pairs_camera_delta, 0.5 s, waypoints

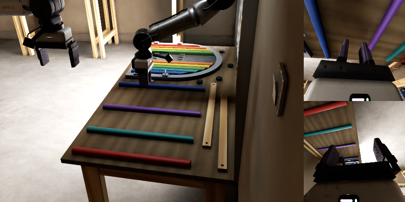R -288 -125 981, 6 86 50, -97 -7 23, 94. L -27 -84 1291, 4 89 45, -24 45 -86, 30. Base. Camera 669, -6 -86 -50

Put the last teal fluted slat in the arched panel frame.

R: position x=+0 y=+0 z=+0 | L: position x=-59 y=+94 z=-158 rotation rx=+2.7 ry=+0.5 rz=-0.4 | base forward=+0 left=+0 turn_left=+0.0
